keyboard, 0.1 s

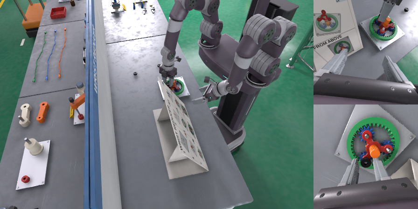R 30 907 910, -1 100 -1, 81 0 -58, 37. L 191 860 755, -61 71 36, 50 0 86, 90. Base. Camera 974, -3 77 63, 100 4 0

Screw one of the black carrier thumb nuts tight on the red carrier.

R> e11 x17
